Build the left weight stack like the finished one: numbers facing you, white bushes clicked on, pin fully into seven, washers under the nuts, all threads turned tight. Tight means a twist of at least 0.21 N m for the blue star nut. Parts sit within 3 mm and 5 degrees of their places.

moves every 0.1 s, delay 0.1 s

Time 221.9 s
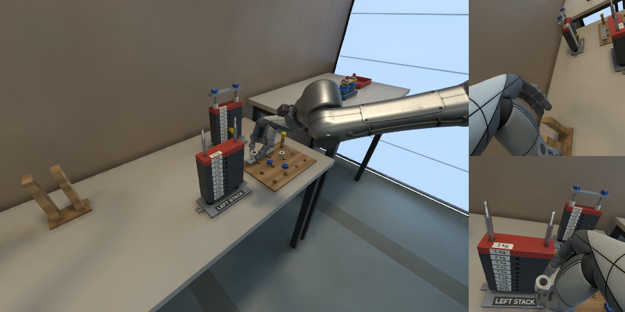C536 R515585372463592486465500594009t516533634i517567635m507548568r488546560e621523312 L376550326500600499476499403062t512488634i526410635m507410635r489457571e352519217 E489536

R458461496499519500500t501516495e463477520
R457462498500518500500t501516495
R457463499500516500500t501516495
R458466499500513500500t501516495
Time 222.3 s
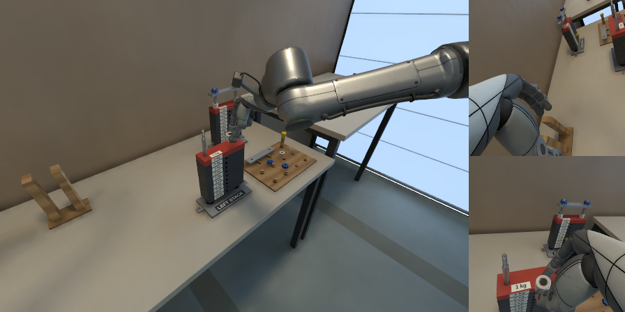C536 R495567372460592497494500600009t516533634i517567635m507548568r488546560e603512322 L376550326500600499476499403062t512488634i526410635m507410635r489457571e353519217 E489536

R461472499500511500500t501516495
R469483499500508500500t501516495
R479494499500505500500t501516495e474492507
R491499500t501516495 L502499499
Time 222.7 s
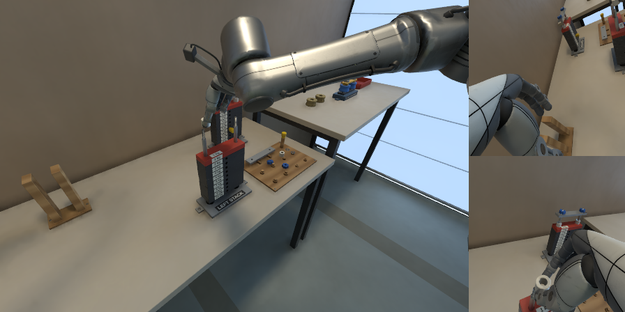C536 R481559372461592502506501600009t516533634i517567635m507548568r488546560e588506326 L376550325501600499476499403062t512488634i526410635m507410635r489457571e353519217 E489536

R499499500501501501500t501516495
R502499499t501516495
Rt500516495
R501501499t500516495
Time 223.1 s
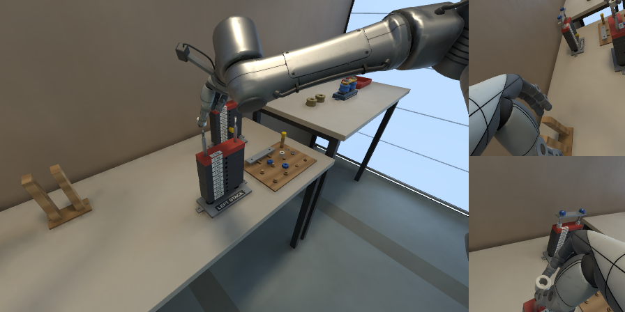C536 R480559372460592503507500600009t516533634i517567635m507548568r488546560e587505326 L376550325500600499476499403062t512488634i526410635m507410635r489457571e353519217 E489536

R501506500499500501500t500516495
R502512500498500502500t500516495
R502516500t500516495
R502517500t500516495
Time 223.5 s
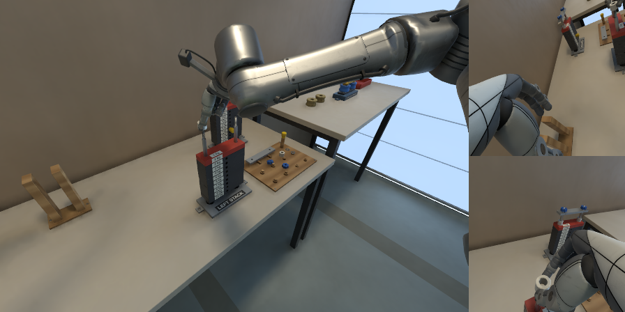C536 R481563372459591501507502600009t516533634i517567635m507548568r488546560e588507327 L376550325501600499476500403062t512488634i526410635m507410635r489457571e353519217 E489536

R501518499t500516495
R501517498t500516495
R501520498t500516495
R502523499t500516495e498512506
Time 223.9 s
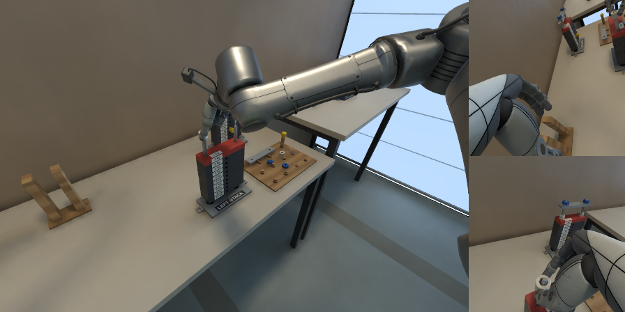C536 R480570372459591501507502600009t516533634i517567635m507548568r488546560e588512329 L376550325501600499476500403062t512488634i526410635m507410635r489457571e353519217 E489536

R502527500t500516495
R501527500t500516495
R501523499t500516495
R501516499t500516495
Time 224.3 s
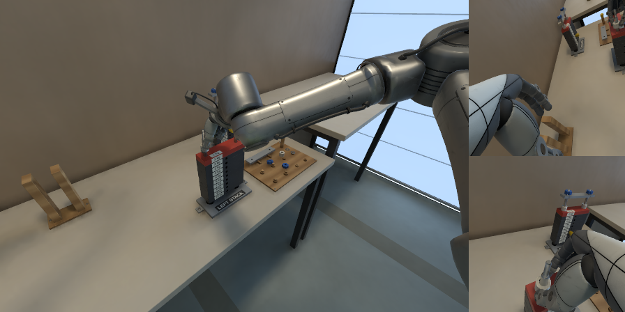C536 R481582372459591501507502600009t516533634i517567635m507548568r488546560e587519333 L376550325501600499476499403062t512488634i526410635m507410635r489457571e353519217 E489536

R501508499t500516495
Rt500516495
R501500499t500516495
Rt500516495
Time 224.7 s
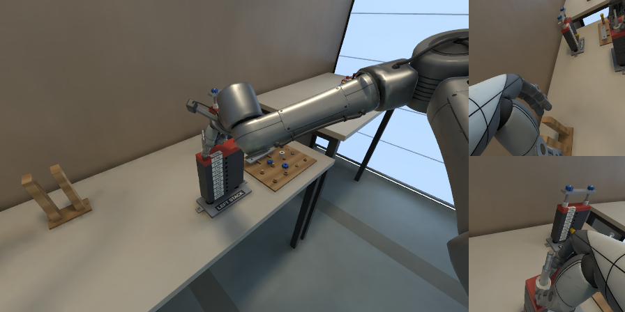C536 R481584372459591501507502600009t516533634i517567635m507548568r488546560e587521333 L376550325501600499476500403062t512488634i526410635m507410635r489457571e353519217 E489536

Rt500512496i502488496
Rt500504499i501496499
Rt500499500i500501500
hold
Ri500501500
Rt500499500i500501500
Rt500497500i500503500
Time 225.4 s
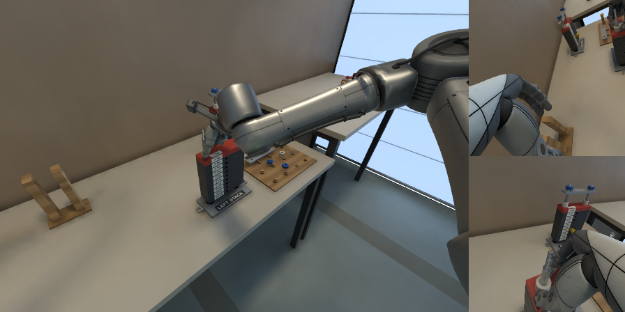C536 R481585372459591501507502600012t515531634i517569635m507548568r488546560e587521333 L376550325501600499476499403062t512488634i526410635m507410635r489457571e353519217 E489536

Rt499493500i500507500m500499503r500499503
Rm500498507r501498506
Rt500497500m500498508r501497507
Rm500500507r500499506
